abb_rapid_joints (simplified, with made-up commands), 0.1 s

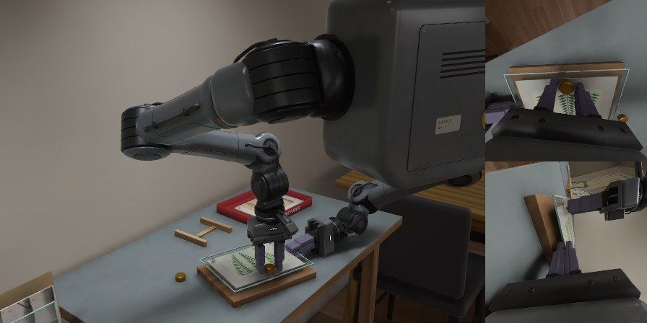R joints 27 24 -53 56 -60 40 84, 401 -16 41, -8 99 -13, -1 13 99, 4. L joints 68 26 -104 108 -73 -26 161, 333 93 59, 0 0 -100, 16 99 0, 36. Torso joints 642. Base. Camera -593 636 682, 84 -43 -32, -46 -89 -1
T_ROB_R: MoveAbsJ [27.1,23.9,-53.5,56.5,-59.9,40.4,83.6], v10, fine, tool0;
T_ROB_R: g_MoveTo 3.7;
T_ROB_L: MoveAbsJ [67.5,26.0,-104.0,107.8,-73.0,-26.3,161.3], v10, fine, tool0;
T_ROB_L: g_MoveTo 35.6;
Set_torso [641.9];
Set_base [0.0,0.0,0.0];

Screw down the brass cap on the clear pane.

T_ROB_R: MoveAbsJ [27.0,24.0,-53.3,56.8,-59.8,39.8,83.8], v20, fine, tool0;
T_ROB_R: g_MoveTo 4.1;
T_ROB_L: MoveAbsJ [67.5,26.0,-104.0,107.8,-73.0,-26.3,161.2], v10, fine, tool0;
T_ROB_L: g_MoveTo 0.0;
